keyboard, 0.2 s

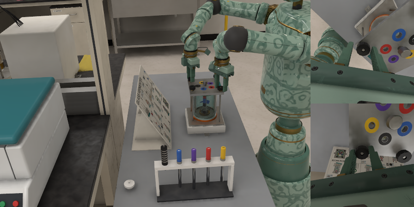R 136 735 1520, 0 100 0, 32 0 -95, 29. L 268 735 1403, 1 100 1, -58 0 81, 42. Base. Camera 982, -3 50 87, 100 6 0

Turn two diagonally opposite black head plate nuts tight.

R> x6 L> d1 r1 x19
